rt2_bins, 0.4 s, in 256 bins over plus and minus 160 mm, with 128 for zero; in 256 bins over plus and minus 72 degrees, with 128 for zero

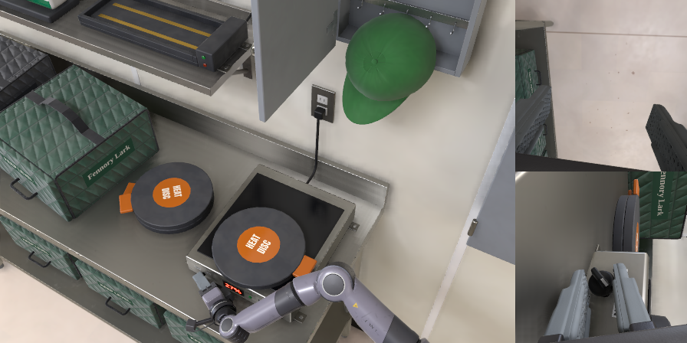R 680 -140 935, 91 -31 -27, 29 3 96, 26. L 376 251 1223, 0 0 -100, 0 100 0, 94. Camera 3 308 2297, 45 -47 -76, -77 -64 -5

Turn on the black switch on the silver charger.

0 128 128 128 127 128 128 156 128 128 128 128 128 128 0
